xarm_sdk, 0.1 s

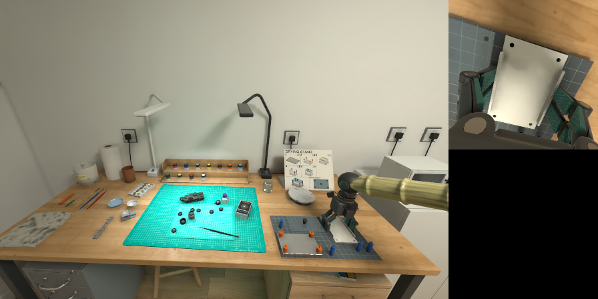R 651 -618 23, -2 -1 -100, -21 -98 1, 92. Base. Camera 142 -16 647, 91 -15 -38, -16 -99 0
arm.set_servo_cartesian([650.9, -617.8, 22.8, 179.5, 0.8, -11.9])
arm.set_gripper_position(695)
base.move(0.0, 0.0, 0.0)

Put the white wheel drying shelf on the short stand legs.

arm.set_servo_cartesian([651.3, -617.4, 22.9, 179.5, 0.9, -11.9])
arm.set_gripper_position(393)
